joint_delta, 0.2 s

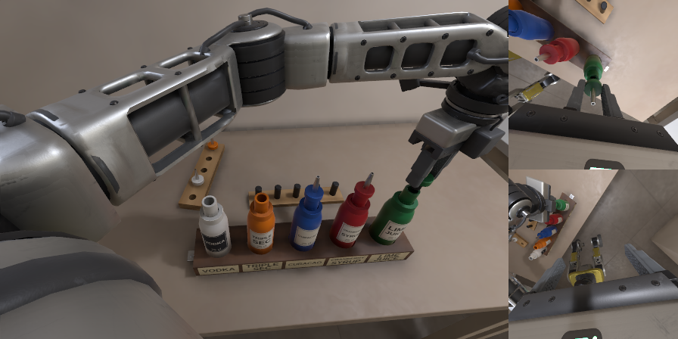R joints 158 27 -125 84 -34 102 -136, 371 -159 1302, 0 0 -100, 0 -100 0, 110. L joints 90 5 -82 67 -93 97 -58, 501 -13 1011, 0 0 -100, 87 -49 0, 30. Torso joints 432. Base. Head 36 45. Camera 106 48 1307, 57 42 -71, 59 -81 0

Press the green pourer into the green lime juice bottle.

L497503498502498497499470 B500500500 E499500
